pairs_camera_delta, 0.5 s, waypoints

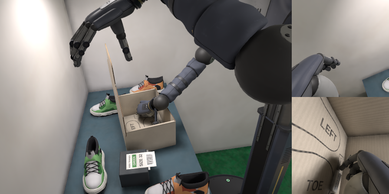R 4 99 1175, 19 33 93, -98 -3 21, 37, tips 15 11 124, 15 83 125, 6 44 74, -10 40 66, -21 39 59. L -99 -93 497, -5 87 50, 96 -9 25, 96, tips 15 12 123, 21 -106 124, 4 -106 125, -13 -107 122, -28 -104 102. Base. Camera 718, -8 -85 -53

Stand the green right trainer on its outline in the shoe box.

R: position x=+72 y=-1 z=-17 rotation rx=+1.7 ry=+9.9 rz=+8.7 grip=+1 thumb thumb_x=+0 thumb_y=+0 thumb_z=+0 index index_x=+0 index_y=+0 index_z=+0 middle middle_x=+0 middle_y=+0 middle_z=-1 ring ring_x=+0 ring_y=+0 ring_z=+0 little little_x=+0 little_y=+0 little_z=+0 | L: position x=+0 y=+0 z=+0
